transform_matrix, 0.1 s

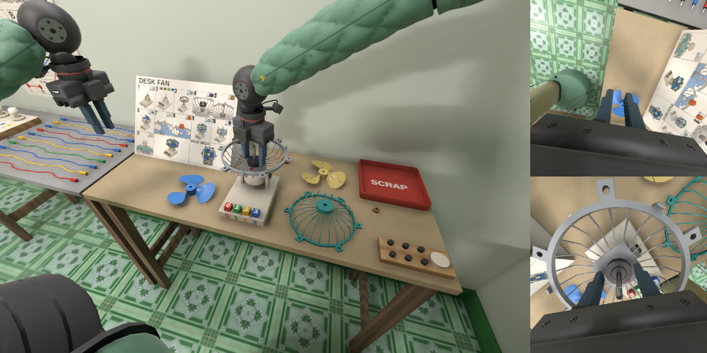R 616 255 133, 0 0 -100, -31 -95 1, 53. L 459 603 247, 0 0 -100, 100 9 0, 20. Camera 138 38 511, 71 27 -65, 36 -93 0
right matrix: 0.950 -0.313 -0.002 0.616 -0.313 -0.950 -0.005 0.255 -0.001 0.005 -1.000 0.133; gripper: 0.053
left matrix: -0.086 0.996 0.000 0.459 0.996 0.086 -0.002 0.603 -0.002 0.000 -1.000 0.247; gripper: 0.020

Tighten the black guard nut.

right matrix: 0.990 0.144 -0.001 0.617 0.144 -0.990 -0.006 0.255 -0.002 0.006 -1.000 0.133
left matrix: -0.086 0.996 0.000 0.459 0.996 0.086 -0.002 0.602 -0.002 0.000 -1.000 0.247
